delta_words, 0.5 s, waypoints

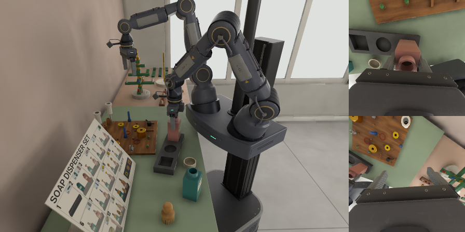R -244 366 1125, 0 100 0, -54 0 84, 110. L 0 555 879, 0 100 0, 21 0 98, 56. Base. Camera 672, 0 50 86, 100 0 0

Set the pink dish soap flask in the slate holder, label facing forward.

R right 0 tipaway 0 L down 11 tipaway 0 close 6 B500500500
